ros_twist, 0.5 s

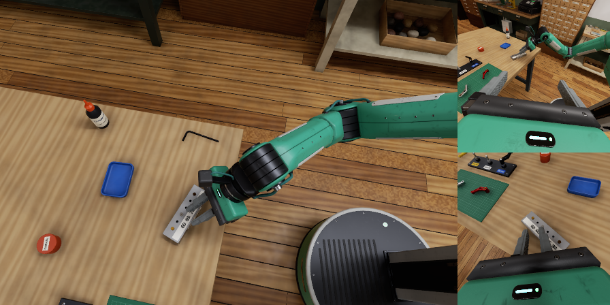R 697 -127 66, 66 29 -69, 40 -91 0, 22. L 484 273 288, 25 -89 -39, -97 -25 -4, 110. Camera 627 -7 701, -1 -39 -92, -100 0 1

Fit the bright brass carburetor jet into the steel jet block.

right_twist: {linear: {x: 0.032, y: 0.014, z: -0.014}, angular: {x: 0.00, y: 0.00, z: 0.00}}
right_gripper: {position: 0.022}
left_twist: {linear: {x: 0.000, y: 0.000, z: 0.000}, angular: {x: 0.00, y: 0.00, z: 0.00}}
left_gripper: {position: 0.110}
